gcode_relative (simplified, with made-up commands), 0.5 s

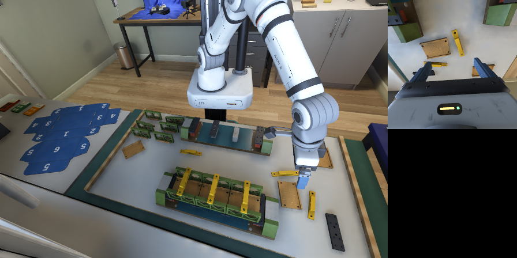R 587 325 96, 1 15 -99, -99 10 1, 105. Camera 926 112 599, -67 -19 -72, -18 98 -10

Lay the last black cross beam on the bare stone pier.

G91 G1 X98.5 Y61.0 Z-20.4 A5.0 B-0.9 C0.7 S105.2
